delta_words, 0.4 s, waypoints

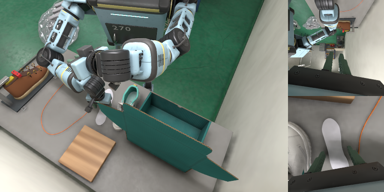R -193 897 441, 1 100 0, -99 1 16, 68. L -203 461 388, -71 51 49, -64 -17 -75, 18. Base. Camera 1747, 2 87 50, 100 -3 0

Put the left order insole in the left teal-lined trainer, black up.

R down 21 tipaway 0 L right 0 open 1 B500500500
